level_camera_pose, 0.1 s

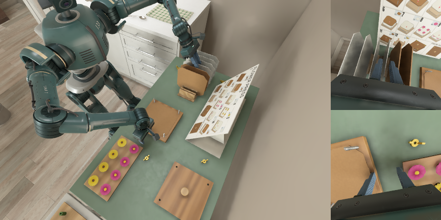R -108 806 334, 0 100 1, -50 0 -87, 59. L 171 656 698, 50 82 -27, -50 2 -86, 20. Base. Camera 1680, -1 85 52, 100 1 0
R473701334500600501450500413059 L543664424550582473450502414020 B500500500

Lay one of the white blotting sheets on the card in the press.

L543665424550582473450502414020
